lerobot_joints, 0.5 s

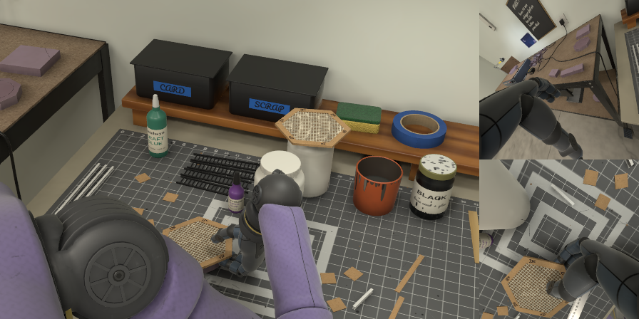R joints -17 36 40 109 62 -91 132, 350 -524 826, 73 46 -50, -42 -27 -87, 25, tips 17 20 106, 26 60 107, 7 60 107. L joints 98 13 -80 102 56 -97 84, 509 -6 1053, 0 0 -100, -100 0 0, 83, tips 17 11 104, 26 -92 107, 7 -92 107. Torso joints 317. Camera -373 -161 1598, 72 -38 -58, -46 -89 2
{"right_j1.pos": -16.6, "right_j2.pos": 35.9, "right_j3.pos": 40.5, "right_j4.pos": 109.0, "right_j5.pos": 61.6, "right_j6.pos": -91.2, "right_j7.pos": 131.9, "right_grip.pos": 30, "right_thumb_x.pos": 17.0, "right_thumb_y.pos": 19.7, "right_thumb_z.pos": 105.7, "right_index_x.pos": 26.3, "right_index_y.pos": 59.9, "right_index_z.pos": 106.5, "right_middle_x.pos": 7.2, "right_middle_y.pos": 59.9, "right_middle_z.pos": 106.5, "left_j1.pos": 98.5, "left_j2.pos": 12.7, "left_j3.pos": -80.4, "left_j4.pos": 101.8, "left_j5.pos": 56.2, "left_j6.pos": -97.3, "left_j7.pos": 83.9, "left_grip.pos": 100, "left_thumb_x.pos": 16.8, "left_thumb_y.pos": 10.8, "left_thumb_z.pos": 104.2, "left_index_x.pos": 26.3, "left_index_y.pos": -91.8, "left_index_z.pos": 106.5, "left_middle_x.pos": 7.2, "left_middle_y.pos": -91.8, "left_middle_z.pos": 106.5, "t1.pos": 317.3}

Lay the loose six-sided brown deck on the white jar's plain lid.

{"right_j1.pos": -17.8, "right_j2.pos": 34.4, "right_j3.pos": 43.4, "right_j4.pos": 108.4, "right_j5.pos": 65.7, "right_j6.pos": -89.1, "right_j7.pos": 128.8, "right_grip.pos": 10, "right_thumb_x.pos": 17.1, "right_thumb_y.pos": 28.0, "right_thumb_z.pos": 105.8, "right_index_x.pos": 26.3, "right_index_y.pos": 50.5, "right_index_z.pos": 106.6, "right_middle_x.pos": 7.2, "right_middle_y.pos": 50.5, "right_middle_z.pos": 106.6, "left_j1.pos": 98.4, "left_j2.pos": 12.7, "left_j3.pos": -80.5, "left_j4.pos": 101.8, "left_j5.pos": 56.1, "left_j6.pos": -97.2, "left_j7.pos": 83.9, "left_grip.pos": 100, "left_thumb_x.pos": 16.8, "left_thumb_y.pos": 10.8, "left_thumb_z.pos": 104.2, "left_index_x.pos": 26.3, "left_index_y.pos": -91.8, "left_index_z.pos": 106.5, "left_middle_x.pos": 7.2, "left_middle_y.pos": -91.8, "left_middle_z.pos": 106.5, "t1.pos": 317.9}
